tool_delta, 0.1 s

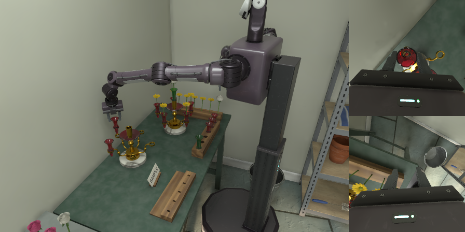R 348 793 1732, 0 100 0, 100 0 8, 44. L -367 747 1252, -7 97 24, 97 0 26, 48. Base. Camera 984, -1 51 86, 100 3 0

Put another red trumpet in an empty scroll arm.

R500500500 L496501508500500500495 B500500500
